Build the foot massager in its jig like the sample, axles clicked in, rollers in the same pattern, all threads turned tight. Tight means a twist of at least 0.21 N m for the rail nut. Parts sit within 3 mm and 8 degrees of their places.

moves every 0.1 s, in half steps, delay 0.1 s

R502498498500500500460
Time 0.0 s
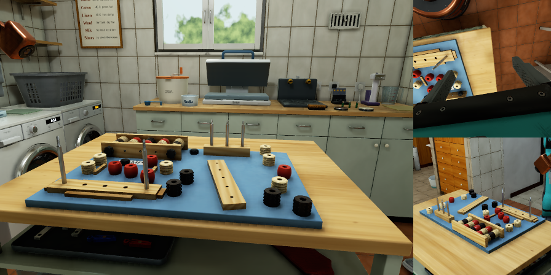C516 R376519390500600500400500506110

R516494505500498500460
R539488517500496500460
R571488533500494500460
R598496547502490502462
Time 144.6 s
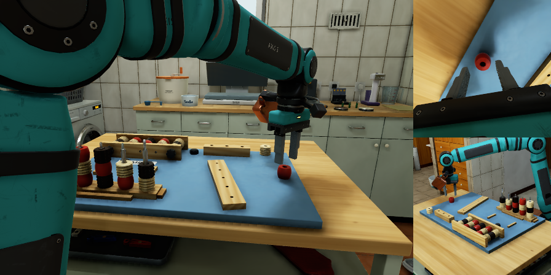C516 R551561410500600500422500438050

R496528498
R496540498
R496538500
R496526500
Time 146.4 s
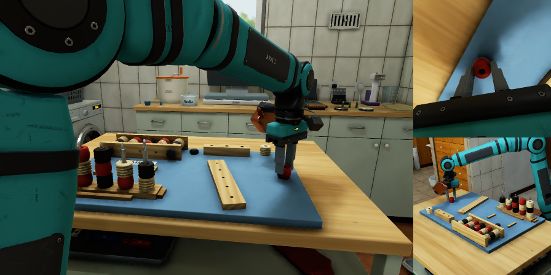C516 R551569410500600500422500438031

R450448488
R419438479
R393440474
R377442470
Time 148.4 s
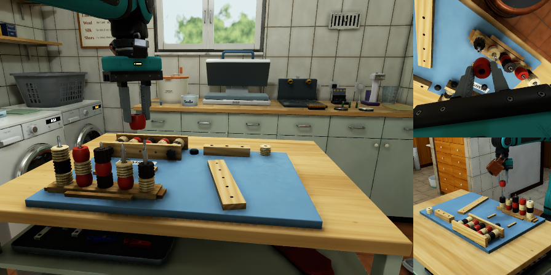C516 R460531389501600500422501438031

R466538491
hold
hold
hold
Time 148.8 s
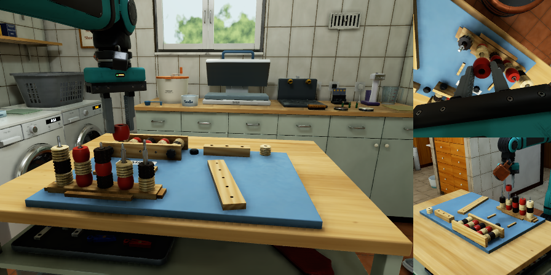C516 R454537388500600500422500438031

hold
hold
R500500500
R502500500
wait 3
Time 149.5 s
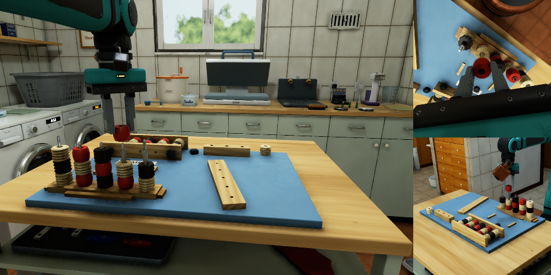C516 R454537388500600500422500438031

R500512496
R500526496
R500542496
R500550498
R500554498
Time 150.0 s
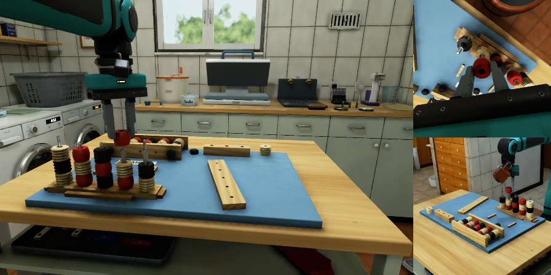C516 R454541388500600500422500438031

R500554498
R500538498
hold
hold
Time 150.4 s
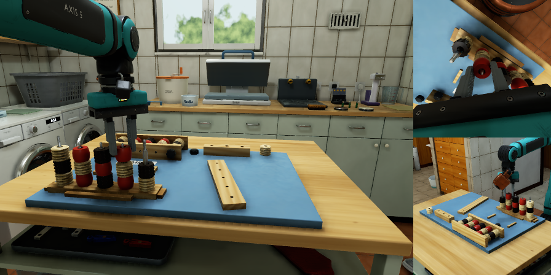C516 R454550388500600500422500438031

hold
R500498498500500500519
hold
hold
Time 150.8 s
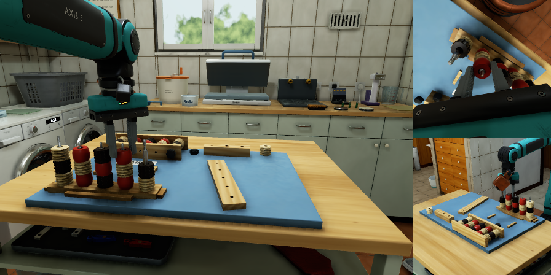C516 R454550388500600500422500438042

hold
R500494498
R502468498
R508440502
R531420521
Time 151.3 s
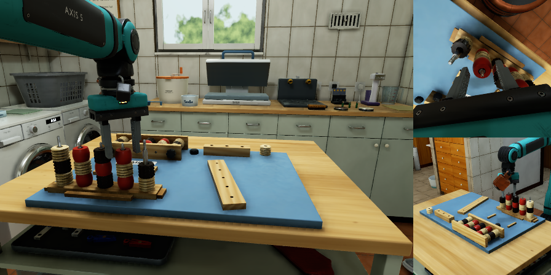C516 R454549388500600500422500438050

R561422542
R590452563
R607484576
R615512580500500500500
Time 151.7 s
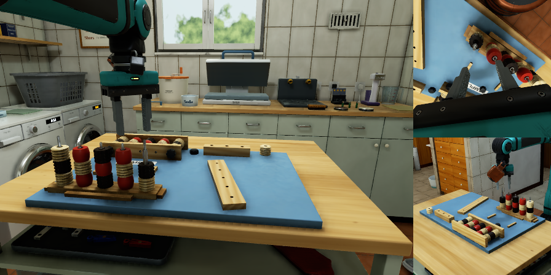C516 R462538394500600500422500438050

R619524582
R619528582
R619530582
R619530584
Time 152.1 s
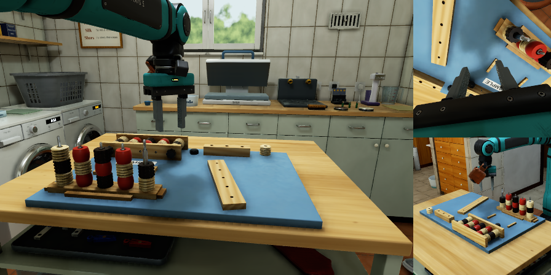C516 R481540407499600500422499438050

R617530582
R617528582
R617528582
R617528582
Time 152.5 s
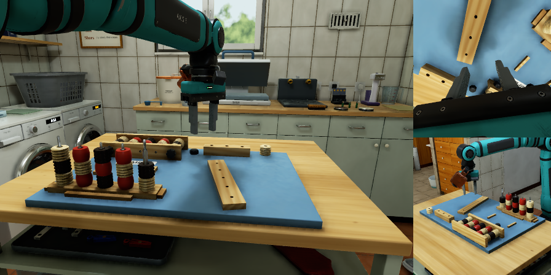C516 R500546421499600500422499438050

R617530582
R617528582
R617528582
R615528582
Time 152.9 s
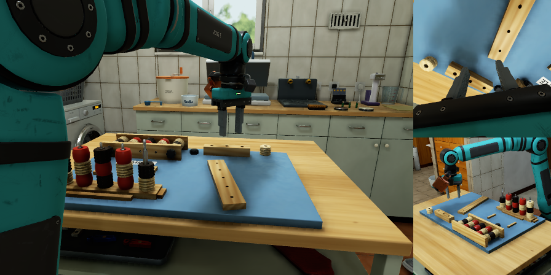C516 R520551435499600500422499438050

R615530582
R609530578
R600530572
R570532551
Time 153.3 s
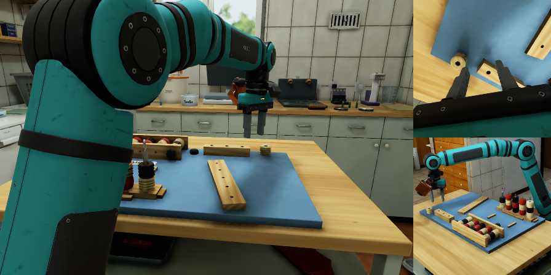C516 R539556449499600500422499438050

R541530529
R516520511
hold
hold
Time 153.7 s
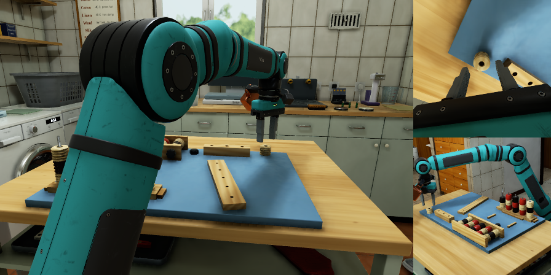C516 R549561456500600500422500438050

R498498498
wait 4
R496496498
hold
hold
R496512498
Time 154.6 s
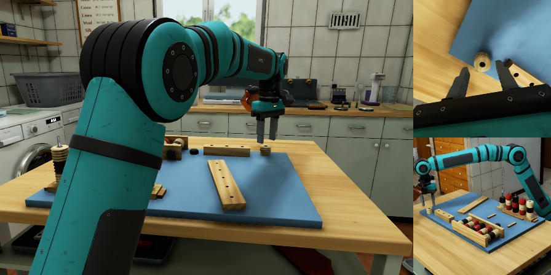C516 R549562456500600500422500438050

R496526498
R496538498
R498538500
R498526498
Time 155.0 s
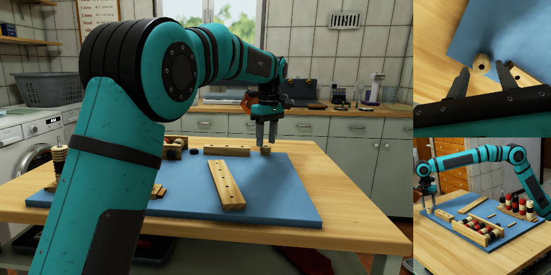C516 R548565456500600500422500438050

hold
hold
R498496498
hold
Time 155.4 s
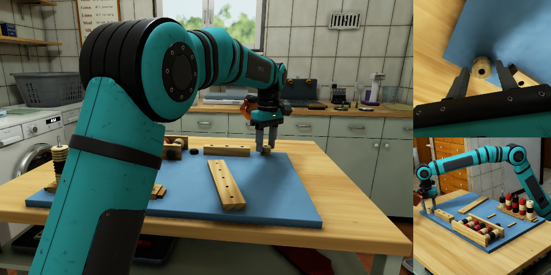C516 R548569456500600500422500438050

hold
R498496498500500500460
R498496498500500500460
R498496498500500500460
R498496498500500500490
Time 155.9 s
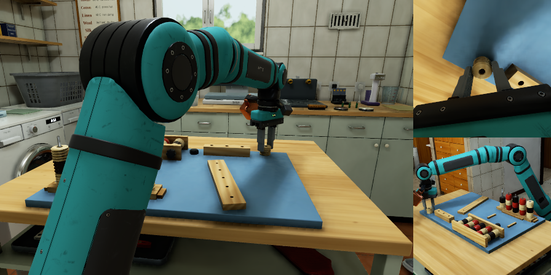C516 R548569456500600500422500438036

R496482496500500500490
R490456492500500500490
R473430479
R448416456
R422422433
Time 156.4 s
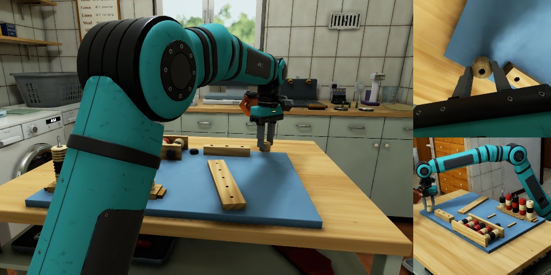C516 R547564455500600500422500438036

R405436419
R395450410
R391460408500500500500
R391464406
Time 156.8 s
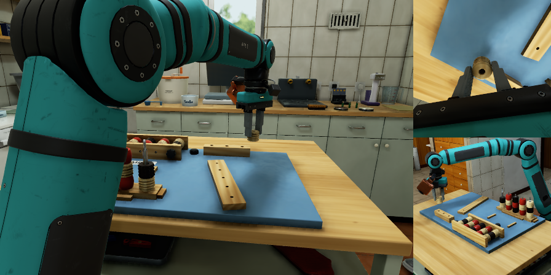C516 R534553443500600500422500438036

R391464406
R391464408
R391464408
R391464408
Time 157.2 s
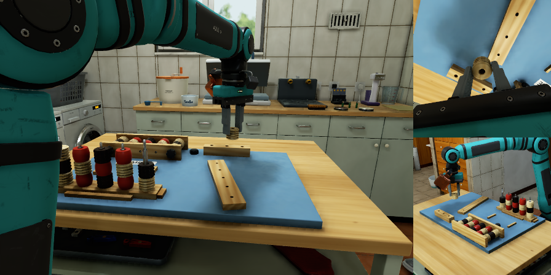C516 R516547428500600500422500438036

R391464406
R391464406
R391464406
R391464406
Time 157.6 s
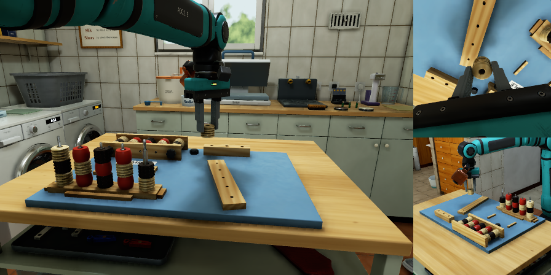C516 R499542413501600500422500438036

R391464406
R393464408
R393466408
R407476419
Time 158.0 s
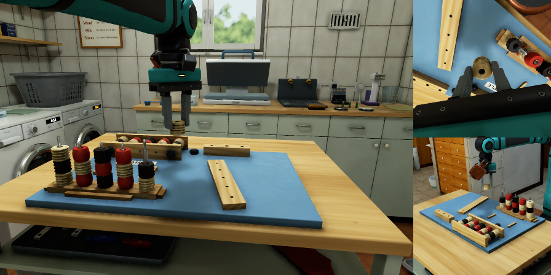C516 R479536396501600500422501438036

R428490437
R455502460
R477504481
hold
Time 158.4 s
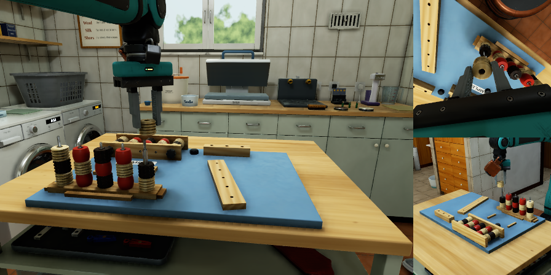C516 R468534387501600500422500438036

R498498496
hold
hold
hold
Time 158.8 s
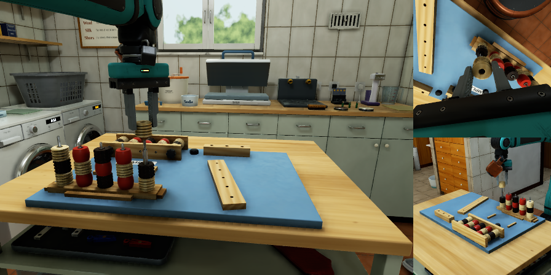C516 R467534386500600500422500438036

hold
hold
R502500498
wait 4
R498510498
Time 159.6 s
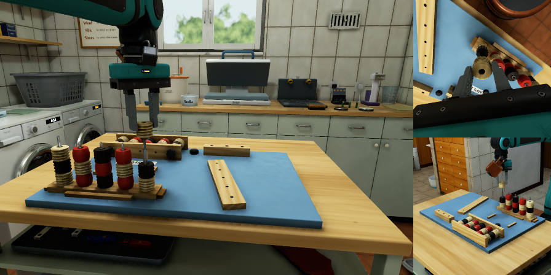C516 R467535386500600500422500438036

R498522498
R498534498
R500538498
R500544498
